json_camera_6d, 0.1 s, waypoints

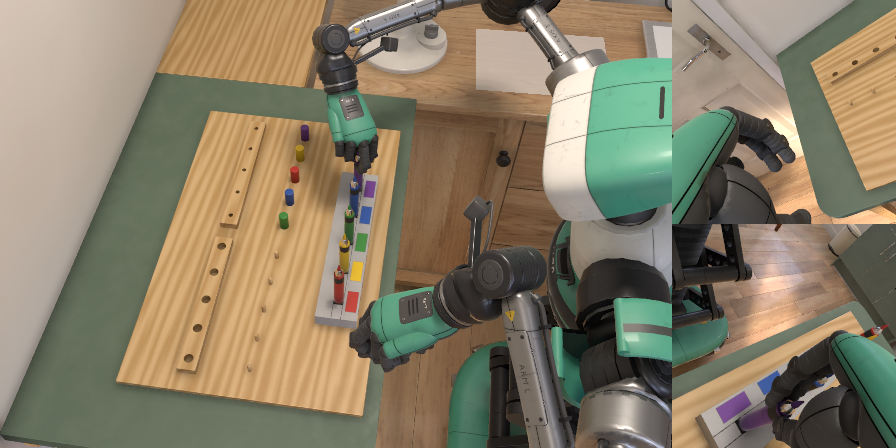R 43 -117 1346, 0 61 80, 37 74 -56, 5, tips 8 37 123, 23 53 124, 6 60 126, -10 43 56, -22 41 51. L 76 152 938, 1 59 80, 100 0 -1, 42, tips 15 -18 124, 23 -75 125, 6 -75 125, -10 -40 66, -21 -39 59. Base. Camera 1121, 0 -60 -80
{"right": {"position": [0.043, -0.117, 1.346], "rotation": [0.929, -0.293, 0.227, 0.370, 0.740, -0.562], "gripper": 0.005, "thumb": [0.008, 0.037, 0.123], "index": [0.023, 0.053, 0.124], "middle": [0.006, 0.060, 0.126], "ring": [-0.010, 0.043, 0.056], "little": [-0.022, 0.041, 0.051]}, "left": {"position": [0.076, 0.152, 0.938], "rotation": [0.006, -0.805, 0.594, 1.000, 0.000, -0.010], "gripper": 0.042, "thumb": [0.015, -0.018, 0.124], "index": [0.023, -0.075, 0.125], "middle": [0.006, -0.075, 0.125], "ring": [-0.010, -0.040, 0.066], "little": [-0.021, -0.039, 0.059]}, "base": [0.000, 0.000, 0.000]}

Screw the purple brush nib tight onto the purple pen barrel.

{"right": {"position": [0.043, -0.117, 1.347], "rotation": [0.919, -0.314, 0.238, 0.395, 0.736, -0.550], "gripper": 0.000, "thumb": [0.008, 0.036, 0.123], "index": [0.023, 0.053, 0.123], "middle": [0.005, 0.060, 0.126], "ring": [-0.010, 0.043, 0.056], "little": [-0.022, 0.041, 0.051]}, "left": {"position": [0.076, 0.153, 0.939], "rotation": [0.006, -0.805, 0.594, 1.000, 0.001, -0.010], "gripper": 0.042, "thumb": [0.015, -0.017, 0.124], "index": [0.023, -0.075, 0.125], "middle": [0.006, -0.075, 0.125], "ring": [-0.010, -0.040, 0.066], "little": [-0.021, -0.040, 0.059]}, "base": [0.000, 0.000, 0.000]}
